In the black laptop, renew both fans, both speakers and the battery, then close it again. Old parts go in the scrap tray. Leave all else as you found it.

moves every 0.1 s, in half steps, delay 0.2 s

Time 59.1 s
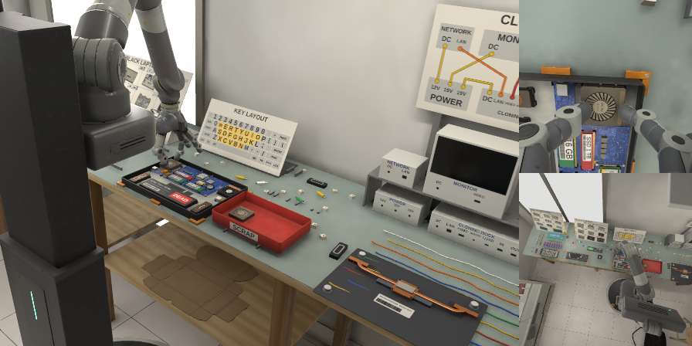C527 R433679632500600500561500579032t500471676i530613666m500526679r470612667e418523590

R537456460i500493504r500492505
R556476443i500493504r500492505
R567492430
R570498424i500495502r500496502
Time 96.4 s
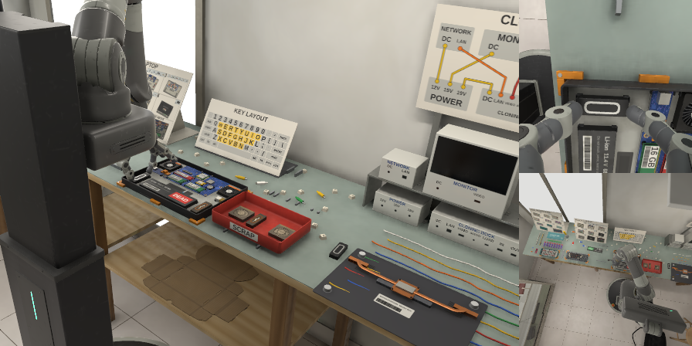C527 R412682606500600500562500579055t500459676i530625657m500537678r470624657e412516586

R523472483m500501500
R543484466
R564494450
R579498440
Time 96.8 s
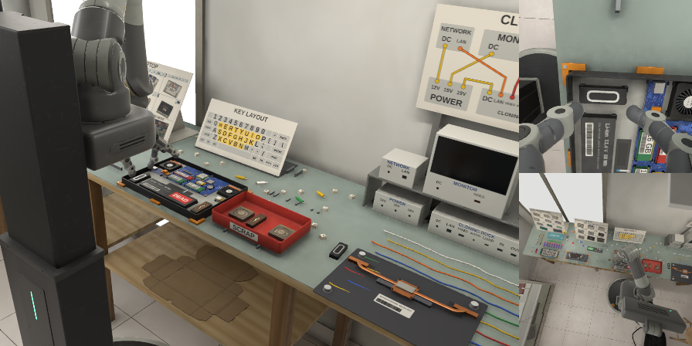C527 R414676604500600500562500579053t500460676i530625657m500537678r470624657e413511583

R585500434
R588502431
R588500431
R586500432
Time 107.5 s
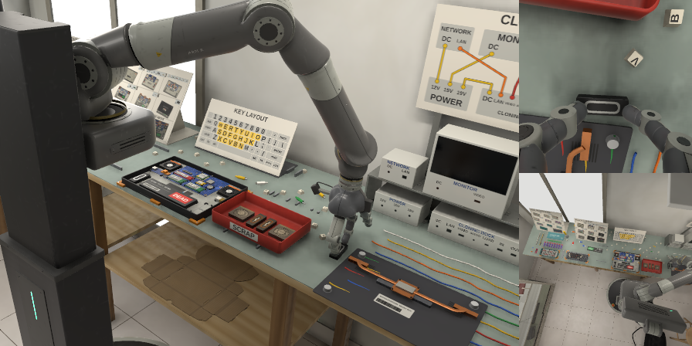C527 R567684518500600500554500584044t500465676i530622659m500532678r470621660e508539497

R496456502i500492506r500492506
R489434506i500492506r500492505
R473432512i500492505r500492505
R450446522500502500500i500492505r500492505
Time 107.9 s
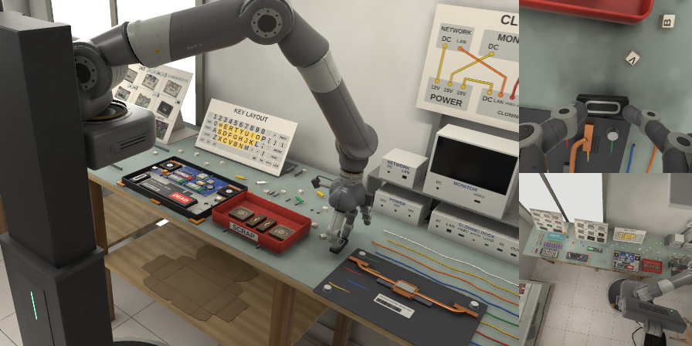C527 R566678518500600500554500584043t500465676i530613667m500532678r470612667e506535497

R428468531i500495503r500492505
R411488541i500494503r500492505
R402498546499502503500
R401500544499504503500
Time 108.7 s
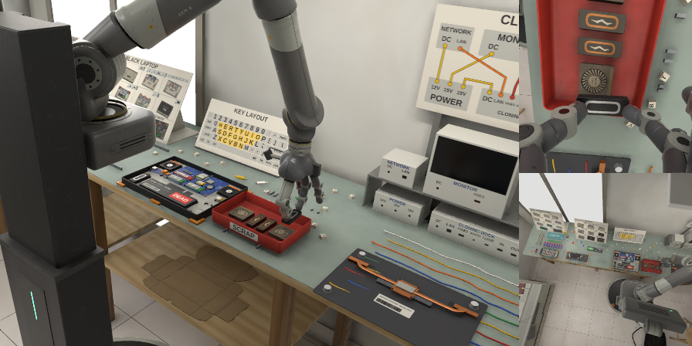C527 R534668533500600500557500582043t500465676i530600674m500532678r470598675e494511509

R399500545498504501500
R401500544
R399500545501502502500
R401500544501502502500
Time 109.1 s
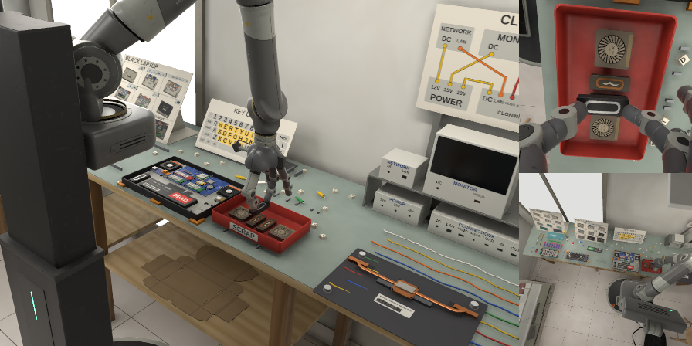C527 R512668543500600500559500581043t500465676i530595676m500532678r470598675e486505523

R401500544
R400500546498502501500
R405504544
R415512536500502500500
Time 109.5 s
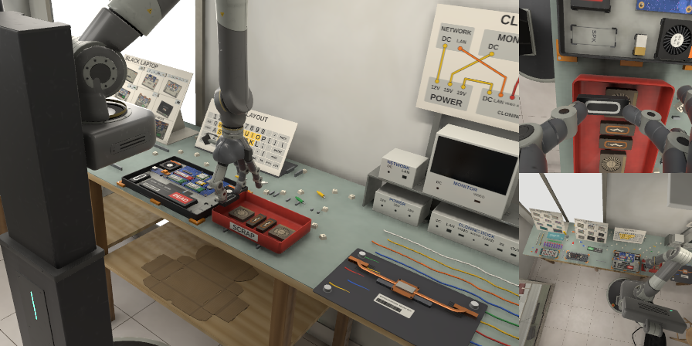C527 R487668554500600500560500580043t500465676i530595676m500532678r470598675e476501540

R435524528501502502500
R458534518
R479534511
R493524504500500500500
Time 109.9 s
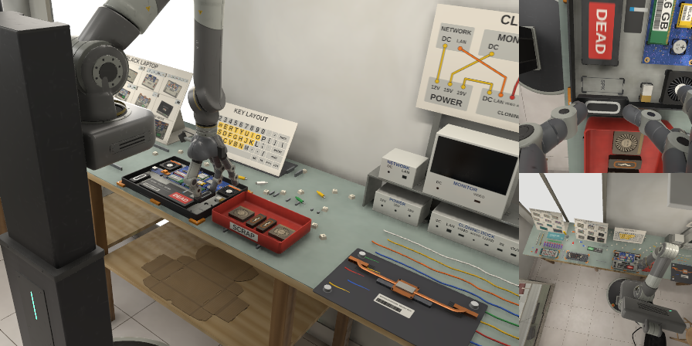C527 R470672561499600500561500579043t500465676i530595676m500532678r470598675e466503556

R497512499
hold
hold
R500500500
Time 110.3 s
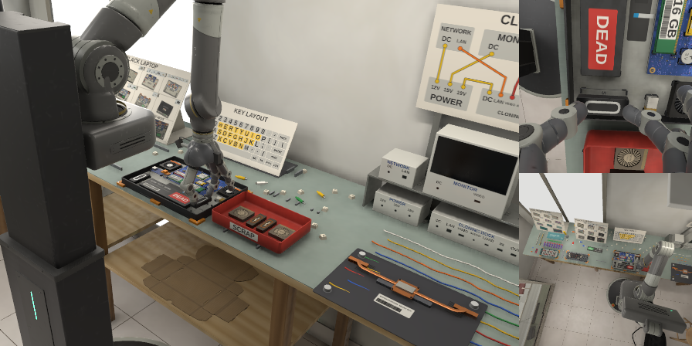C527 R468676562499600500561501579043t500465676i530595676m500532678r470598675e466508562

hold
R498506501500500496500
R496514502495500487500
R495518503492500481500
R497516506495500482500
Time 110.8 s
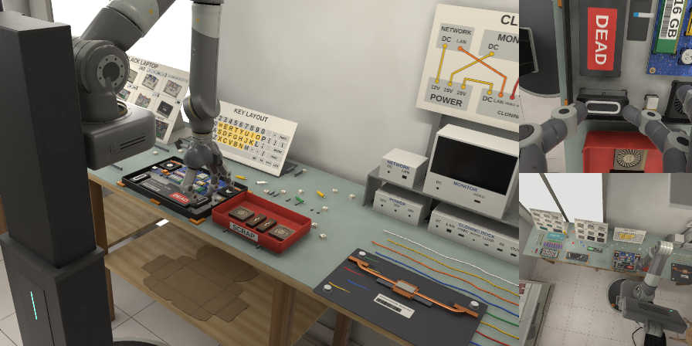C527 R468677562502600499562499579043t500465676i530595676m500532678r470598675e465509563

R501512502
R503508496
R498504496499500498500
R496502497497500499500
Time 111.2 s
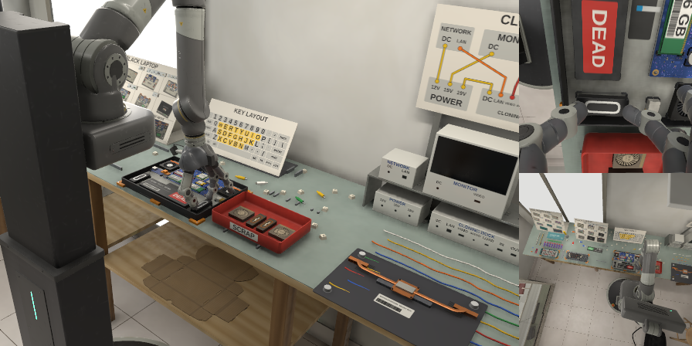C527 R468680563511599496561496579043t500465676i530595676m500532678r470598675e451514576

R498502501495500503500
R501502502494500506500
R499502503
R497502504502500504500
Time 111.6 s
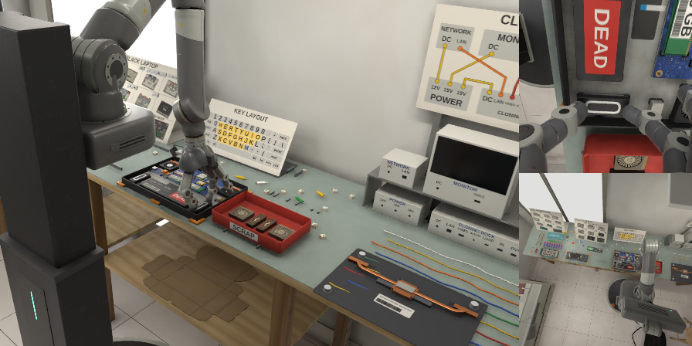C527 R467681563510599494561499579043t500466676i530595676m500532678r470598675e451515577

R500504500508500511500
R505504497514500518500
R505504497511500512500
R504502500r500500499
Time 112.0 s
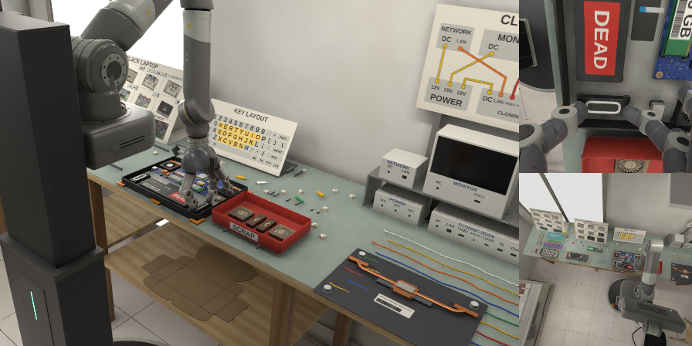C527 R467681563506600495561500579043t500466676i530595676m500532679r470598675e458514573

Rt500529489i500505498m500457480r500503498
Rt500513496i500518490m500479493r500514491
Rt500499500i500522487m500500499r500513493
Rt500495500i500521486m500505499r500522484
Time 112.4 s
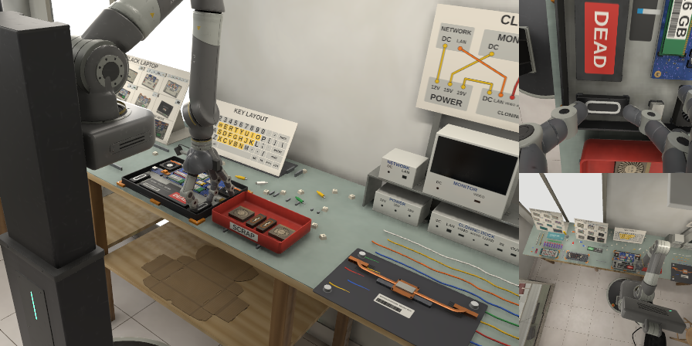C527 R468682563501600500561499579043t500465676i530597675m500532678r470600674e466514567

Rt500495500i500515489m500506500r500515488
Rt500495500i500509493r500511491
Rt500498500m500502500
hold
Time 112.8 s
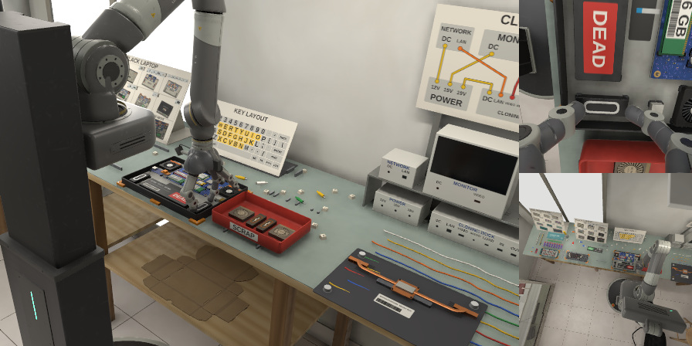C527 R468682563500600500561500579051t500462676i530622659m500536678r470622659e467514567

hold
R499486498
R498470501
R485470510
R468478521t500504500m500496500
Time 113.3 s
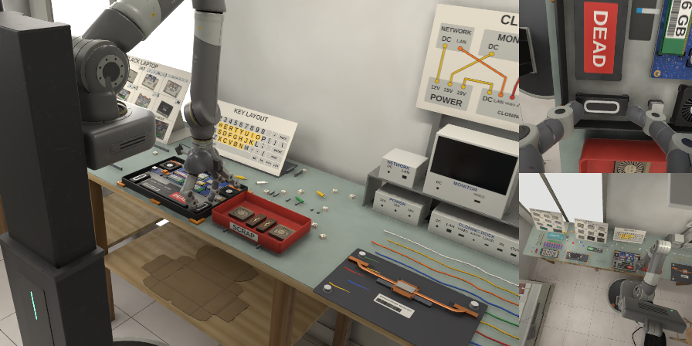C527 R468682563500600500561500579053t500461676i530624658m500537678r470625657e466513566

R446488538
R425496551t500505500m500496500
R414500560t500504500m500496500
R414500560t500504499m500494499r500499501
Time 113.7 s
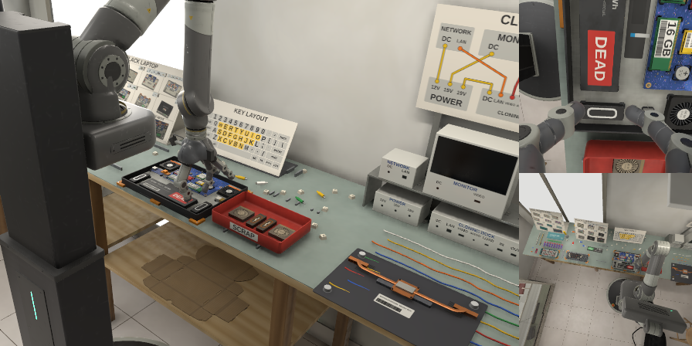C527 R461676567500600500562500579049t500463676i530624658m500535678r470625657e458508567

R427502550t500514497i500498502m500478494r500495504
R446506538t500504499i500500499m500494499r500499501
R470518520t500514496i500498502m500481494r500496503
R489530508t500495502i500502498m500511504r500503497
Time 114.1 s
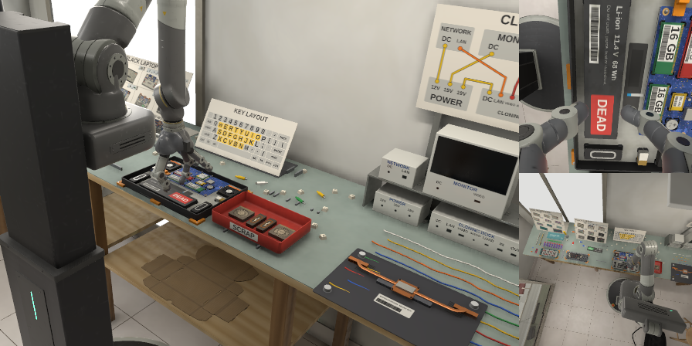C527 R443676580501600500562500579034t500468675i530624658m500526676r470624658e441508576

R497528504501500502500r500502498
R500520500
Ri500503497
hold
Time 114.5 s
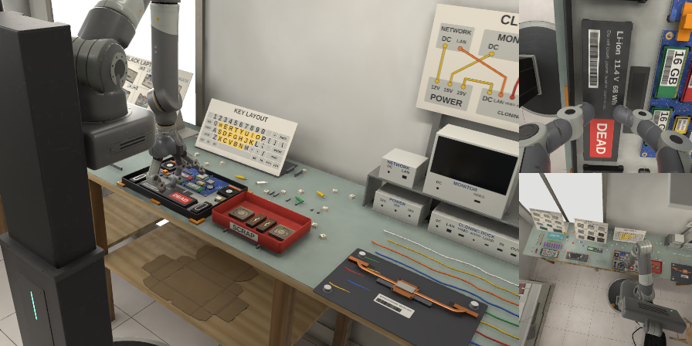C527 R439681583500600500562500579028t500472675i530623659m500524677r470623658e438513581

Rt500497501m500502500
Rm500501500
Rt500503501i500503498m500495500
Rt500504501
Rt500505500m500494500
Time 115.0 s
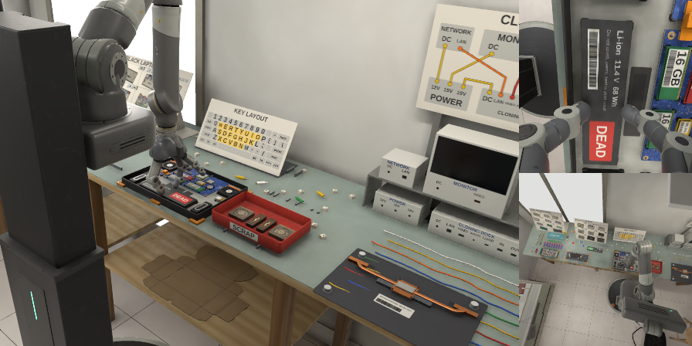C527 R439682583500600500562500579038t500469676i530622659m500530678r470624657e439514582

Rt500506500m500494500
Rt500506499m500493499
Rt500501499
Rt500501499m500492499
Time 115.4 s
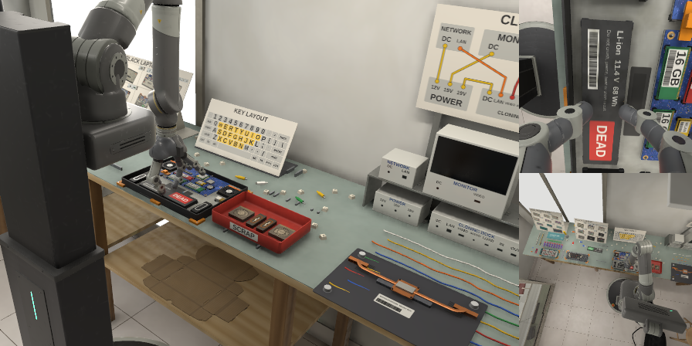C527 R439682583500600500562500579032t500472677i530624657m500527679r470624657e439514582

Rt500508498i500499501m500490497r500500501
Rt500521493i500494505m500471488r500494505
R499504498t500533485i500493506m500455475r500493506
R499502498t500537482i500492506m500449469r500490508
R499490498i500492506r500494505
R502472499i500492506r500496503
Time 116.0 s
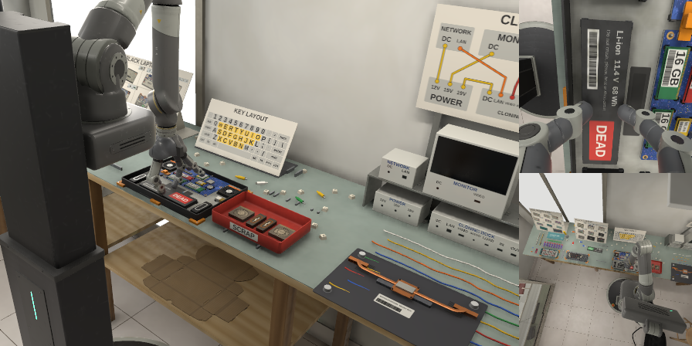C527 R439682583500600500562500579031t500472676i530622659m500525679r470621660e439514582

R509448495i500492505r500498502
R520432491i500492505
R542446480i500492505r500498501
R564470471i500492505
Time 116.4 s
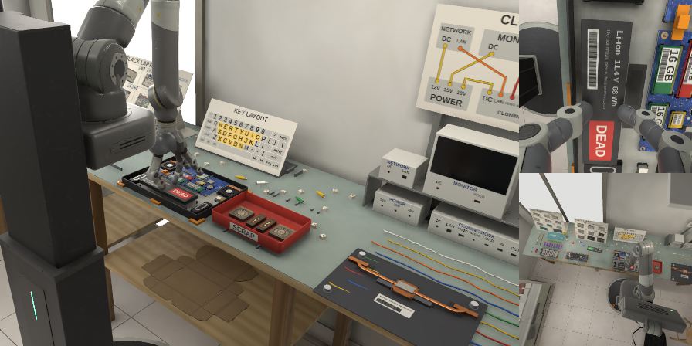C527 R440676583500600500562500579030t500472676i530611667m500525679r470611669e438508577

R582486463i500492505
R596494458i500492504
R598498454
R596500451
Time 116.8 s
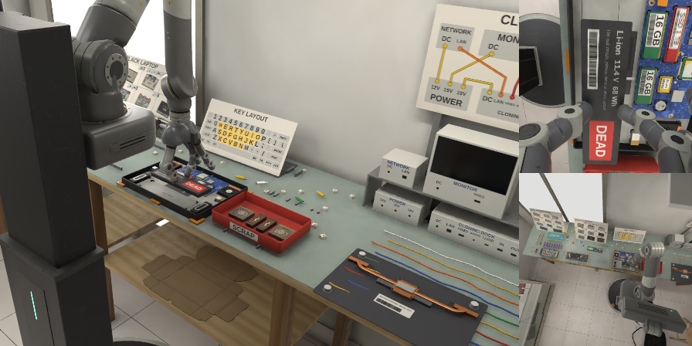C527 R453668577500600500561500579030t500472676i530602673m500525679r470604673e448500566

R596498451i500497501r500504497
R597498453
R595498449
R595498449
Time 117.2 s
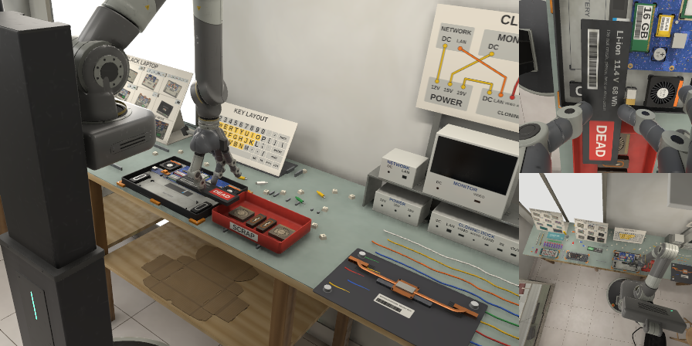C527 R475668566500600500561500579030t500472676i530596676m500525679r470603673e465501554

R595498449e555510425
R593498448e551512425
R586498452e540512435
R571498460e531512447
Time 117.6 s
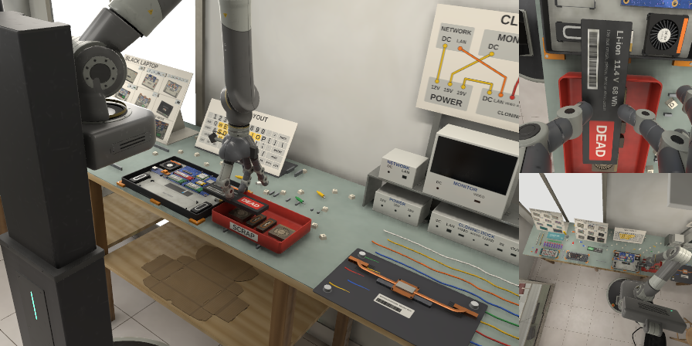C527 R496668555500600500561500579030t500472676i530594676m500525679r470602674e479503538

R550498471e519510463
R530498484e509506479
R512498493e504502491
R504498498
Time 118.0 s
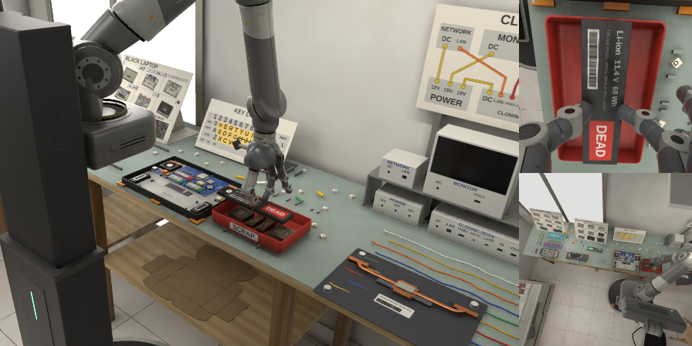C527 R511668546500600500561500579030t500472676i530594676m500525679r470602674e486505525

hold
hold
hold
hold
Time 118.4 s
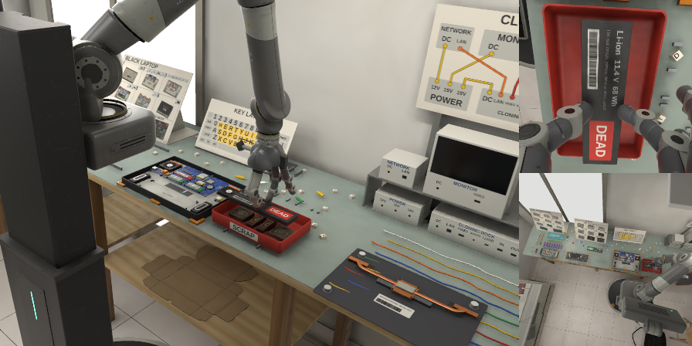C527 R514668545500600500562500579030t500472676i530594676m500525679r470602674e487506524

R500512500
R500526500
R500538500
R500540500
R497530499
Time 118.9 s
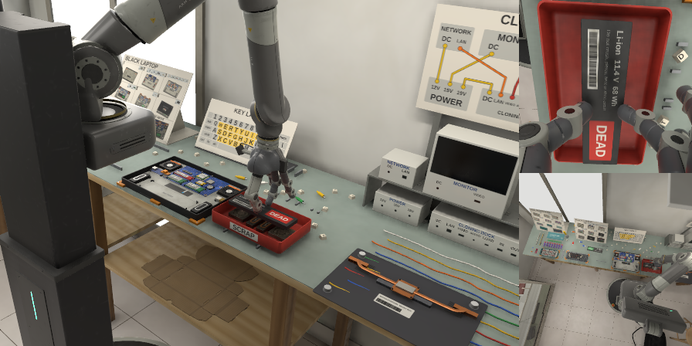C527 R514672545500600500562500579030t500472676i530594676m500525679r470602674e489508525

R500518500t500537483i500501500m500449470r500506497
R500508500t500528488i500508496m500460480
Rt500510496i500517491m500484493r500512492
Rt500497499i500526484m500503499r500515489
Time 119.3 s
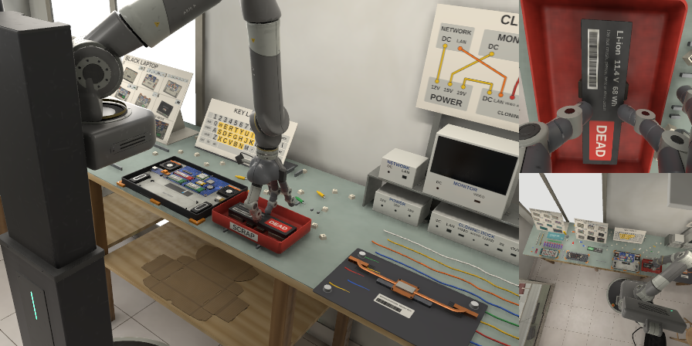C527 R514678545500600500562500579030t500472676i530595676m500525679r470604673e492514528

Rt500495499i500521486m500505499
Rt500495500i500514489m500506500
Rr500505496
Rt500499500i500505496m500502500r500505496
